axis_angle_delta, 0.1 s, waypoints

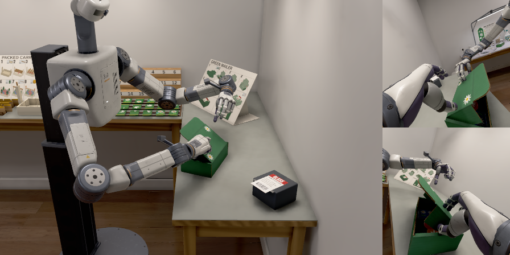R 488 6 901, 3 67 -75, 53 62 58, 44, tips 15 17 124, 24 77 125, 7 76 125, -10 40 67, -22 39 59. L 538 172 985, -19 -61 -77, -29 79 -54, 75, tips 15 -2 125, 24 -92 126, 6 -92 126, -10 -41 66, -21 -39 60. Base. Camera 711 -1307 1594, -18 90 -40, 98 19 0

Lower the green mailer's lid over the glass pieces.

right position: 0.0 0.1 0.1; rotation: -0.46 0.48 -0.74 0.7; gripper: 4.2; thumb: 0.0 0.1 0.0; index: 0.0 -0.3 0.1; middle: 0.0 0.0 0.0; ring: 0.0 0.0 0.0; little: 0.0 0.0 0.0
left position: -0.3 -0.9 1.0; rotation: 0.34 -0.09 0.93 6.6; gripper: 9.6; thumb: 0.0 1.4 -0.2; index: 0.0 -1.0 -0.1; middle: 0.0 -1.5 0.0; ring: 0.0 0.0 0.0; little: 0.0 0.0 0.0
base: 0.0 0.0 0.0
